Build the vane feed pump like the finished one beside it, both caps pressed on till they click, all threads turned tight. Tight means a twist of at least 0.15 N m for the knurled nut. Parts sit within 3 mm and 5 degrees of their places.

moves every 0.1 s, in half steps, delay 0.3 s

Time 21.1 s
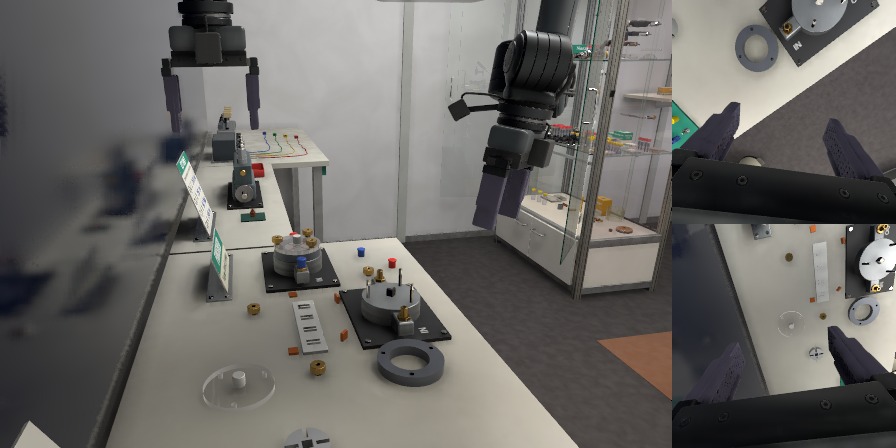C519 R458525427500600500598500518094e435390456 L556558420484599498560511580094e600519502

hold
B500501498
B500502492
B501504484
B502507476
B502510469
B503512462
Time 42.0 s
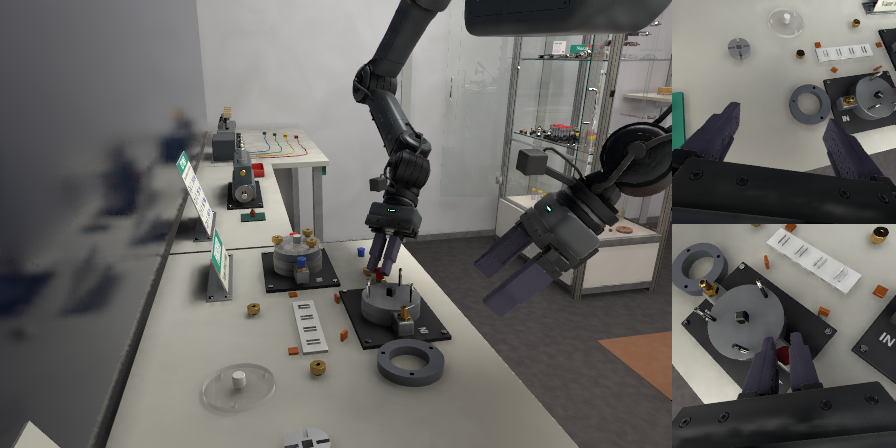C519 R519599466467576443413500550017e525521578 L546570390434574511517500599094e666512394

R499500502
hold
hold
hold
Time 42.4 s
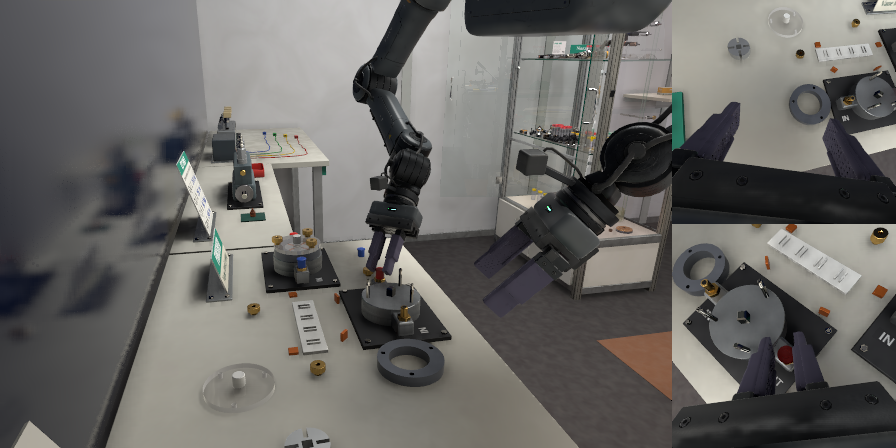C519 R519598467467576443413500550023e525520579 L546570391434574511517500599094e666512394

hold
R500484500
R499468506500502500513
R497468534500510500500
R495478566500520500500
R495498598500530500500
R493516616500540500500
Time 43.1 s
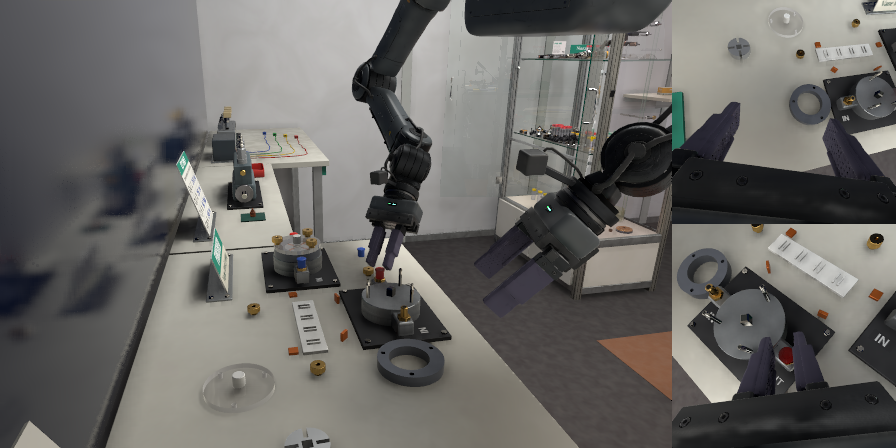C519 R518593468466575444414500551023e525518582 L545570390434574511517500599094e666512394

R492526624500542500500
R492528624499542502500
R491526622501542503500e524482529
R493524612502538501500
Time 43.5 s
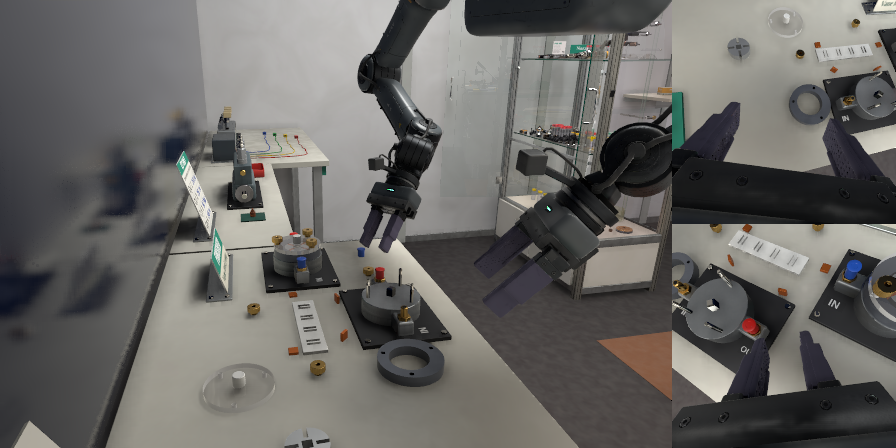C519 R517594490454576454429501571036e531512593 L546570391434574511517500599094e666512394

R494516582500528500500
R497506552500516500500
R500502524
hold
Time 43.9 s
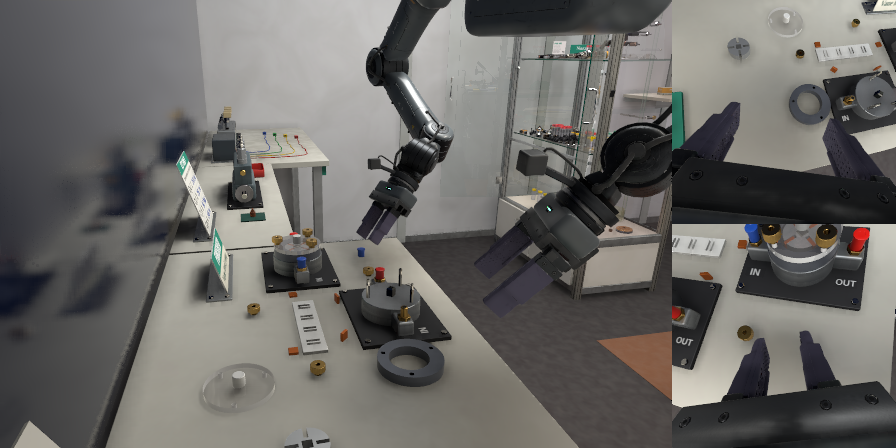C519 R516599516443576469452500588036e535508599 L546570390434574511517500599094e666512394

hold
hold
hold
R490510497500502500500
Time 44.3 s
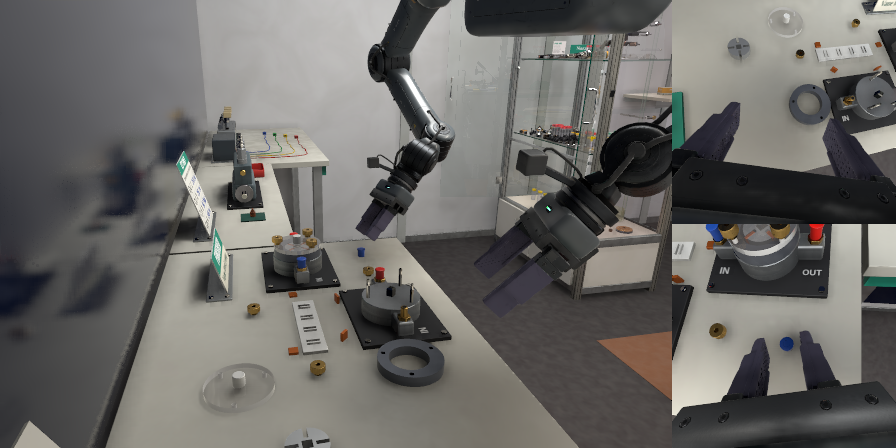C519 R516600520441576471456500590036e536507600 L546570391434574511517500599094e666512394

R481520493
R480528491
R484534492499500502500
R492532494
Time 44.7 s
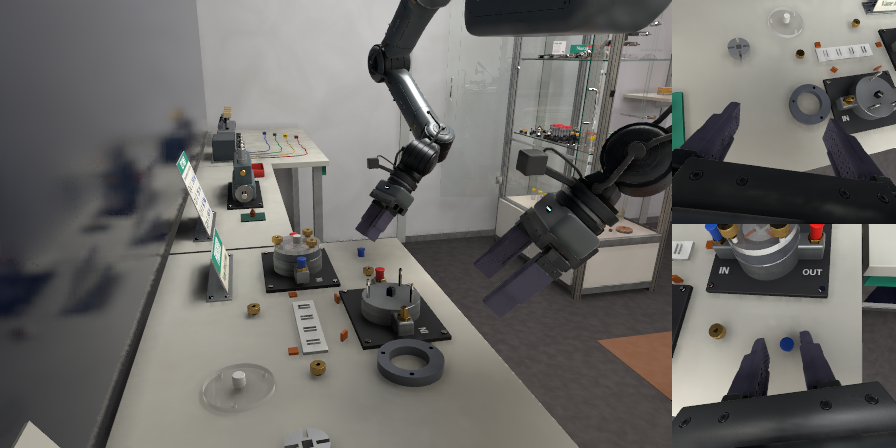C519 R514602520441576472457500590036e535508599 L546570391434574511517500599094e666512394

R498524499
R500512500
hold
hold
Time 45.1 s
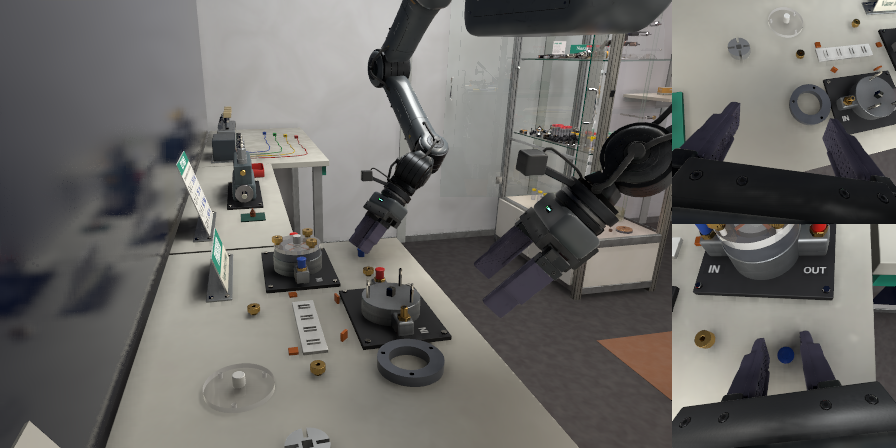C519 R511608518440575472457500590036e536511596 L546570390434574511517500599094e666512394

R500500500500500500464
hold
hold
hold
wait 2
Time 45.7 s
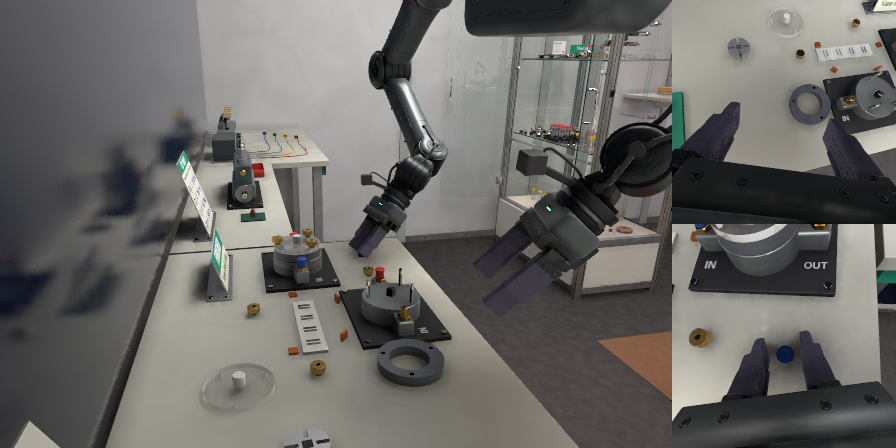C519 R511609518440575472457500590035e536511596 L546570391434574511517500599094e666512394

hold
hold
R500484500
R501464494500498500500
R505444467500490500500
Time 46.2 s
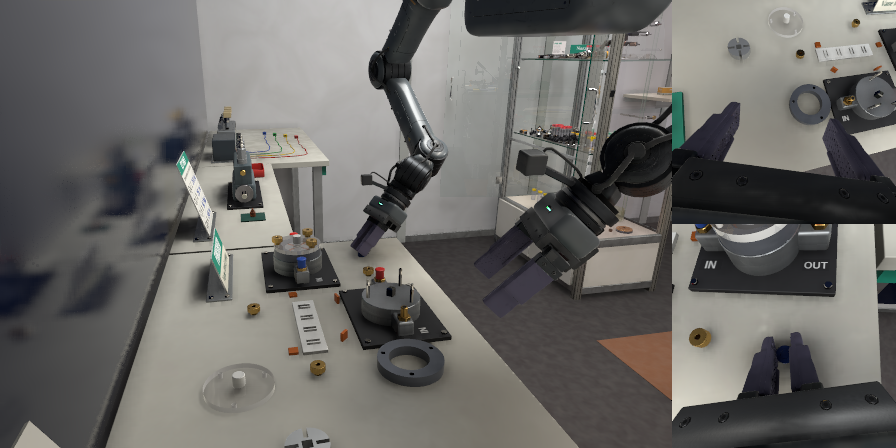C519 R511609518440575472457500590017e536511596 L546570391434574511517500599094e666512394

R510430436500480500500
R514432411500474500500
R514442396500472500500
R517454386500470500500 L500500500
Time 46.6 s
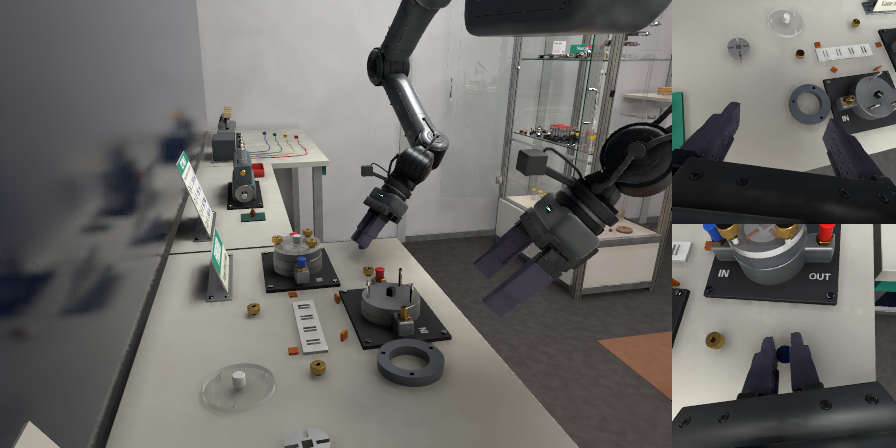C519 R512600514442575469452500588018e534509597 L546570391434574511517500599094e666512394

R518462382500470500500e483536452
R519470381500470500500e480538444
R520476379498470499500e481540438
R522486380498470499500
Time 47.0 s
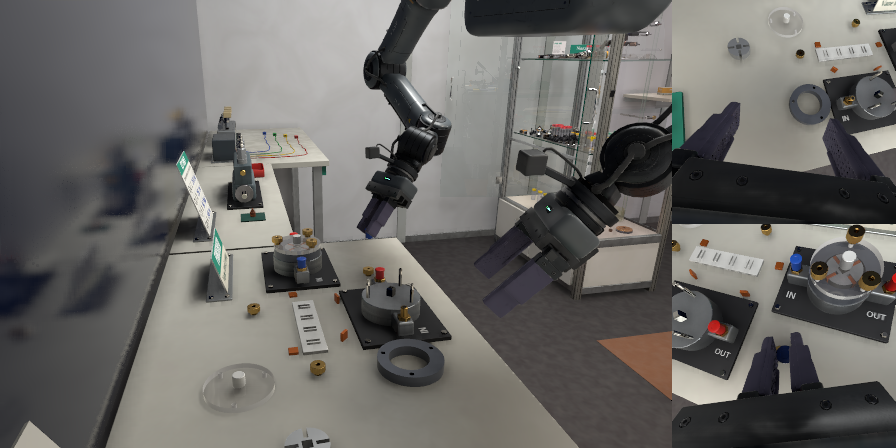C519 R516587487451575456432499574017e531515590 L546570391434574511517500599094e666512394

R520492379500470500500
R519504381500470500500
R520514383500472500500
R521528390499472497500
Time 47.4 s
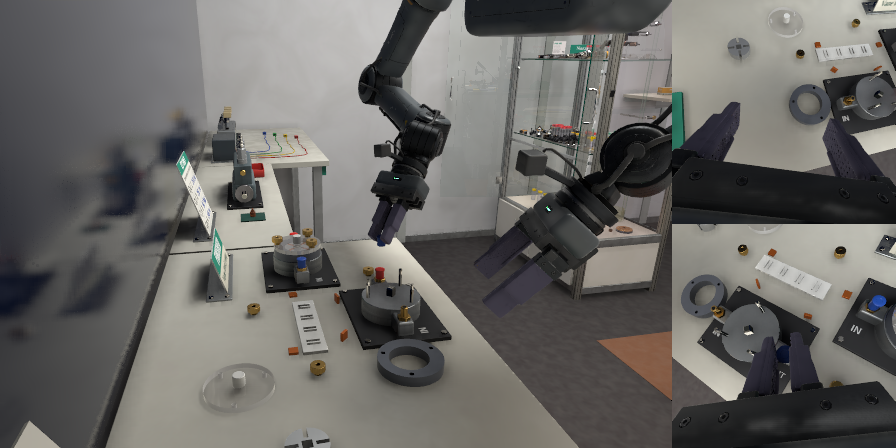C519 R521583460462575446417499556017e527524574 L545570391434574511517500599094e666512394

R518536402499474497500
R512534433500482500500
R507526461500490500500
R505516485
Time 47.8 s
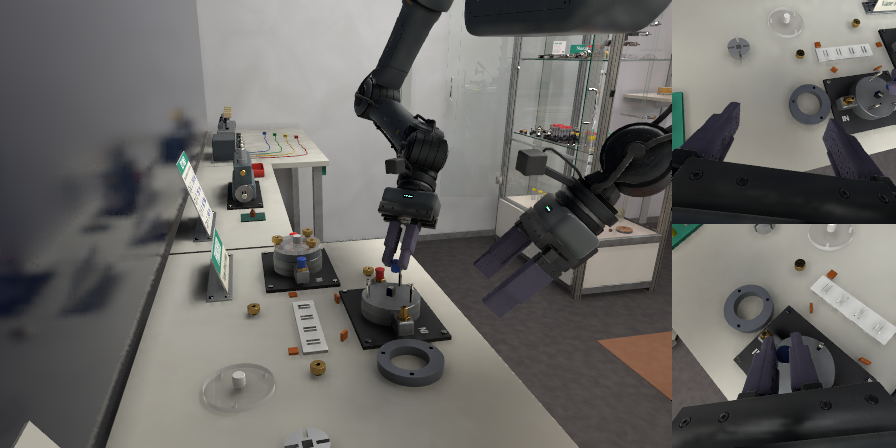C519 R525588435475575439407499538017e525530557 L546570391434574511516500599094e666512394

hold
hold
hold
hold
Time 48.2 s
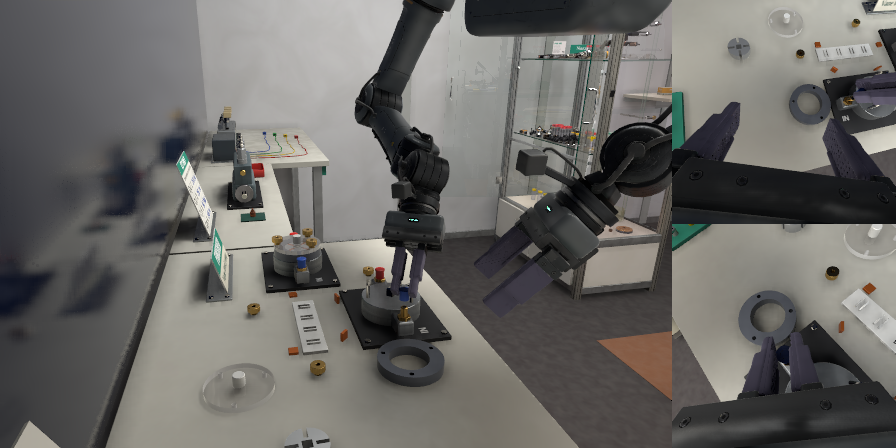C519 R526592430477575438406499534017e525531551 L545570391434574511517500599094e666512394

R499504502
R497508501498500499500
R500514500
R500520500
R500526500
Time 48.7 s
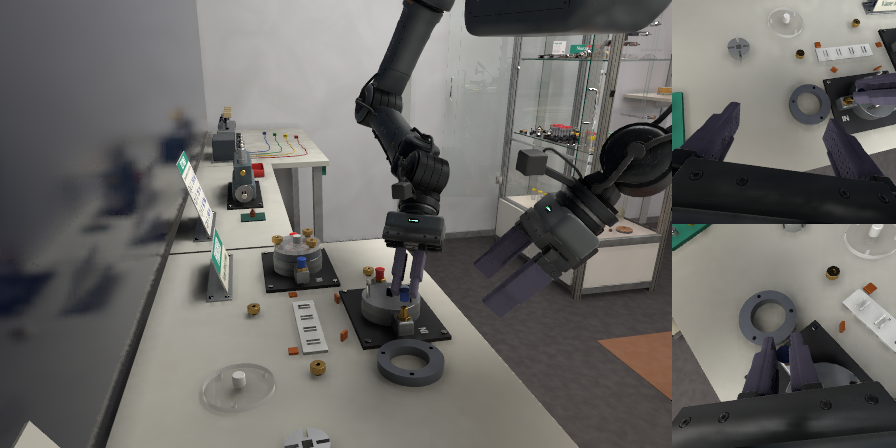C519 R526593430478575438406500534017e525531552 L546570391434574511517500599094e666512394

R500532500
R499532502
R499526502e512506494
R498524504
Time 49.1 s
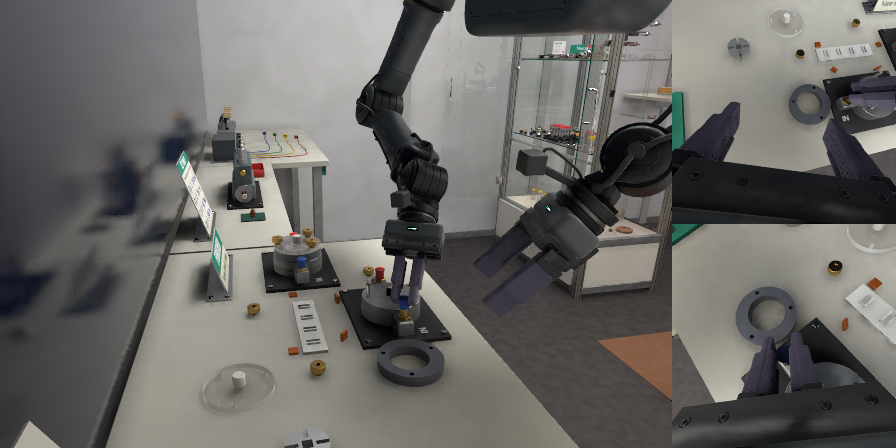C519 R526597430478575437406500534017e526532551 L546570391434574511517500599094e666512394

R498524504
hold
hold
R498510504
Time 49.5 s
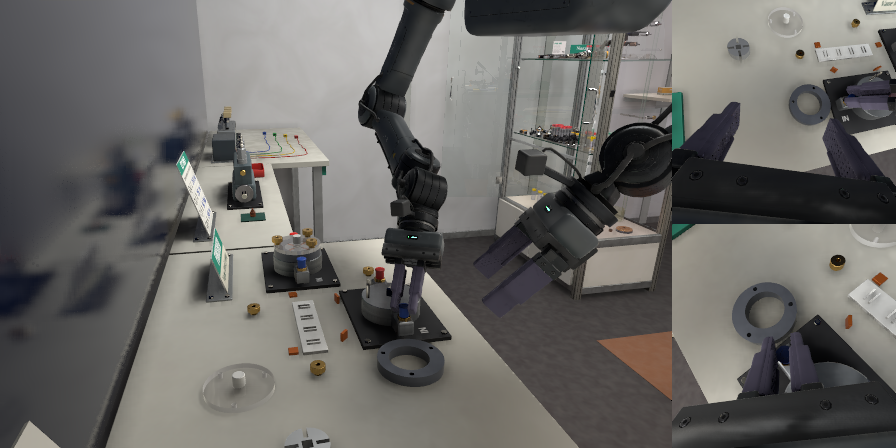C519 R526599430478574436406501534017e527532551 L545570391434574511517500599094e666512394

R498498504
R498496504
hold
hold
R499496502502500501510
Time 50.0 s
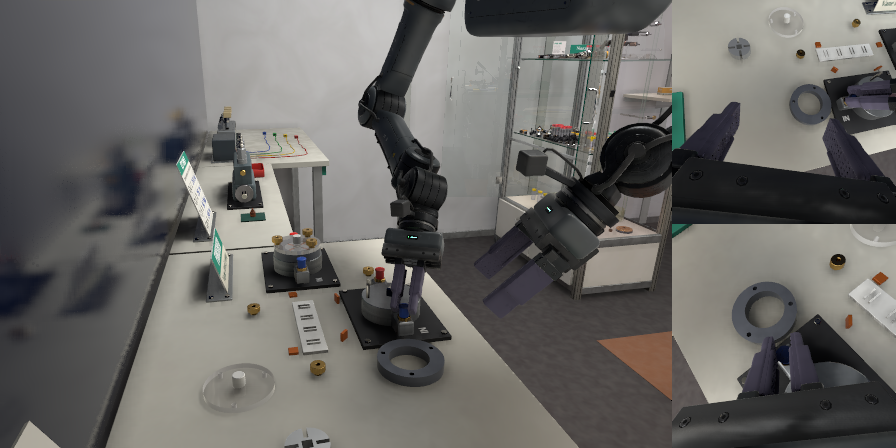C519 R526599430478575437406501534017e527533551 L546570390434574511517500599094e666512394

R499496502502500501506
hold
hold
hold
hold
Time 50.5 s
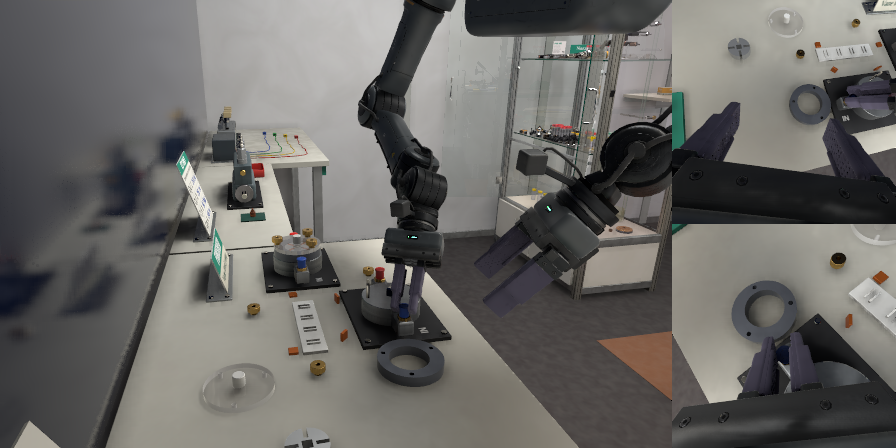C519 R526599430478575437406501533017e527532550 L546570390434574511517500599094e666512394

hold
hold
R500484500 L491510505497504496460
R498468504 L481524511498512490460
R489456519500502500500 L468542520495524478460
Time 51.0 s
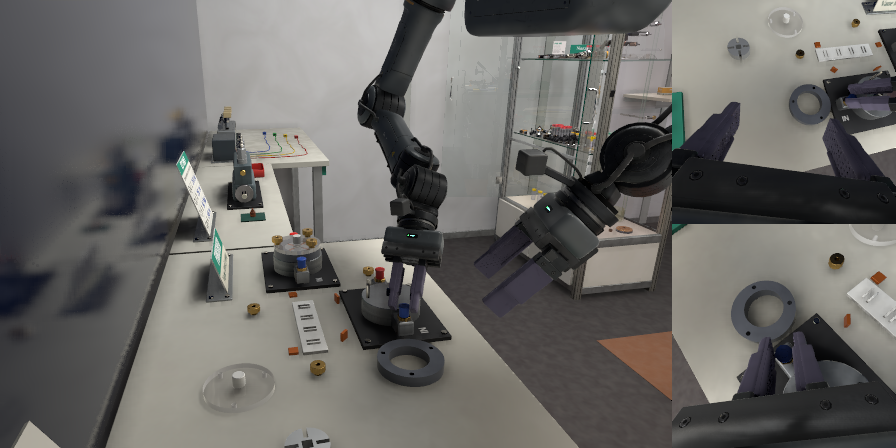C519 R526599430478575438406500534023e527532551 L546570391434574511517500599094e666512394

R480450537500504500500 L460558528490536469500e386538432
R467452564500504500500 L455568529487542463460e360552455
R459460587500506500500 L455572529483544461460e343550472
R453466599500506500500 L452570530478546463472
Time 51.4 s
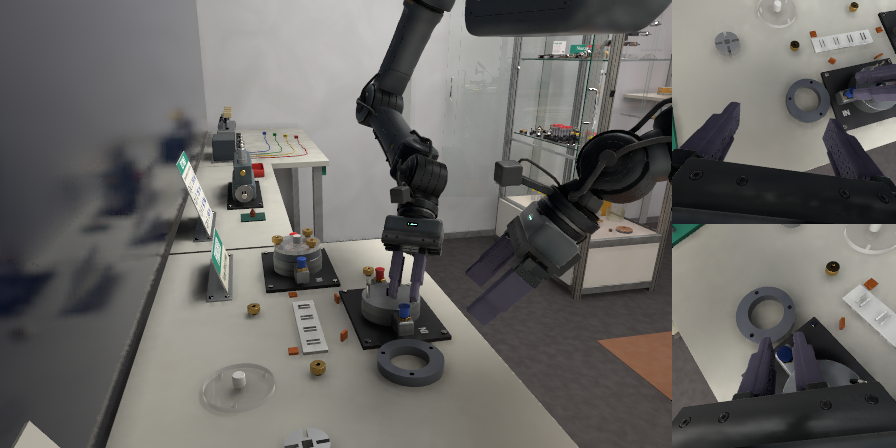C519 R525591433477575438406500534023e524530556 L541577394445582517530500595083e650518384

R453470599498506499500 L449568529475546464500e331518482
R452474601500508500500 L444562529472546467500e327496482
R451480603500508500500 L443552526470544470500e335480492
R452482606500506500500 L454534518476532480500e371476501
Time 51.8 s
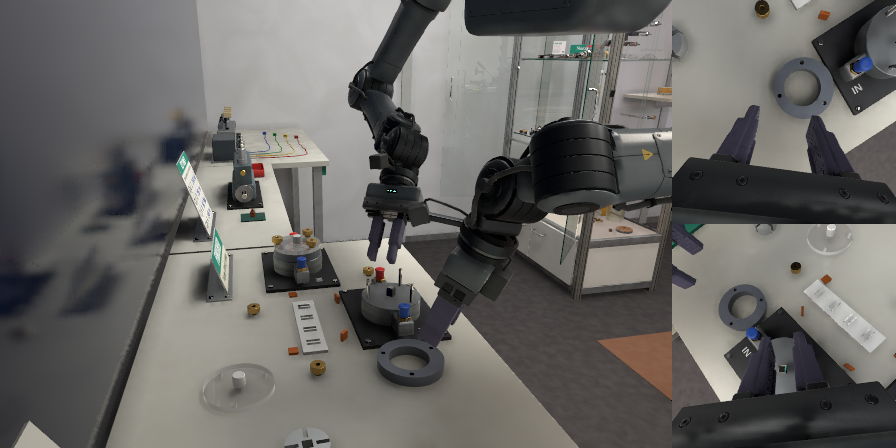C519 R515582452475575439408500539023e520519576 L531593401477596517560500580049e615526379

R452484606500506500500 L467516513485518489500e417478502
R453488604498508499500 L486506507494508495500e459486503
R453490604500508500500 L495500502
R454492600500506500500
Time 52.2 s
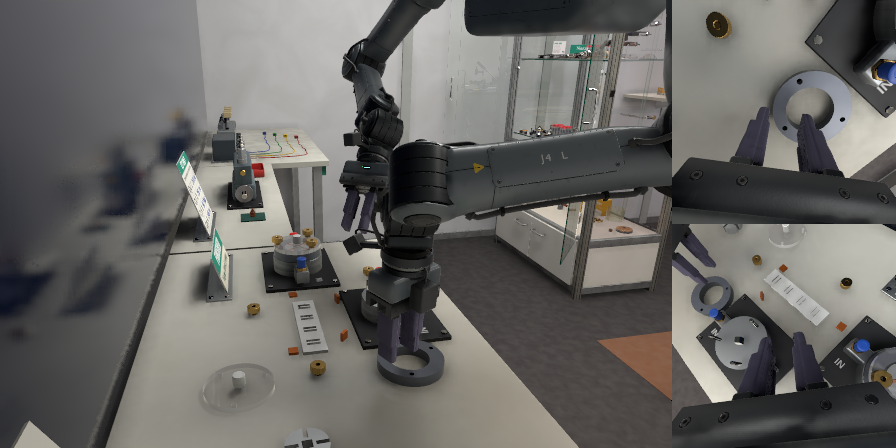C519 R503577478471575440410500544023e518501595 L519603406499600501581500559034e587521379

R455498594500506500500 L500500500500500500500
R463502573
R478502547499502502500
R490502522
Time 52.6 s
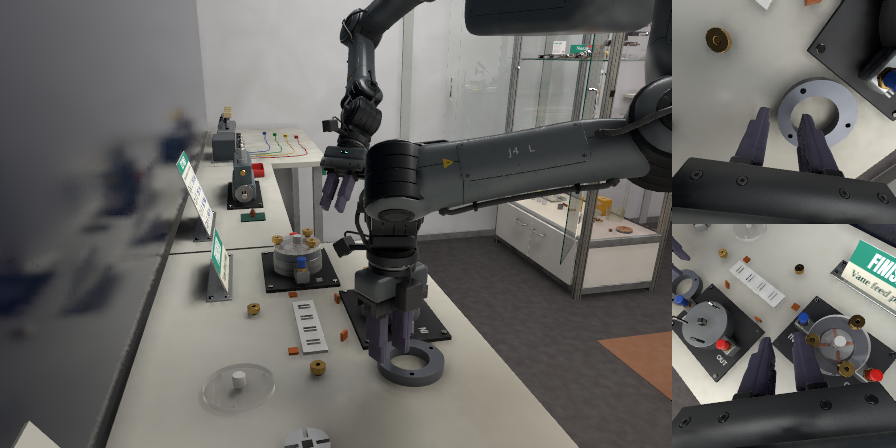C519 R494575498468575441412501548023e518481606 L518603406500600500581500558034e585521379

hold
hold
R500500500
hold
